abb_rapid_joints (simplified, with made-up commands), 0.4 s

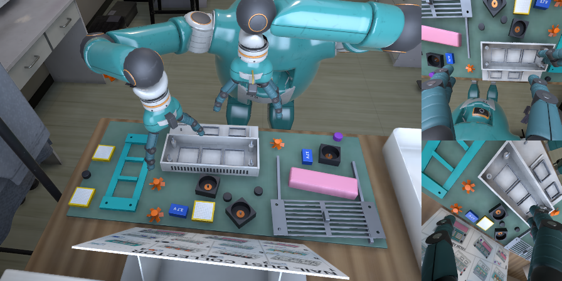R joints 118 77 -58 96 -71 105 94, 519 -234 961, -3 12 -99, -74 66 10, 126, tips 0 -75 146, 12 74 147, -12 74 147. L joints 151 36 -78 84 -60 98 -7, 435 -63 1021, 0 0 -100, 0 -100 0, 126, tips 0 75 145, 12 -74 147, -12 -74 147. Torso joints 322. Base. Camera 966 -76 1519, -64 -10 -76, -11 99 -3
T_ROB_R: MoveAbsJ [118.0,76.5,-58.0,95.6,-71.2,104.9,93.8], v10, fine, tool0;
T_ROB_R: g_MoveTo 126.1;
T_ROB_R: Set_thumb [0.0,-74.9,145.6];
T_ROB_R: Set_index [11.5,73.6,146.7];
T_ROB_R: Set_middle [-11.5,73.6,146.7];
T_ROB_L: MoveAbsJ [150.5,36.2,-78.5,84.1,-59.8,97.7,-6.9], v10, fine, tool0;
T_ROB_L: g_MoveTo 126.1;
T_ROB_L: Set_thumb [0.0,75.1,145.4];
T_ROB_L: Set_index [11.5,-74.0,146.6];
T_ROB_L: Set_middle [-11.5,-74.0,146.6];
Set_torso [322.5];
Set_base [0.0,0.0,0.0];

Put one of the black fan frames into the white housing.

T_ROB_R: MoveAbsJ [127.1,74.2,-68.0,96.1,-70.5,103.8,88.6], v100, fine, tool0;
T_ROB_L: MoveAbsJ [150.6,36.3,-78.4,84.0,-59.7,97.8,-6.9], v10, fine, tool0;
Set_torso [321.1];
Set_base [-0.1,0.0,0.0];
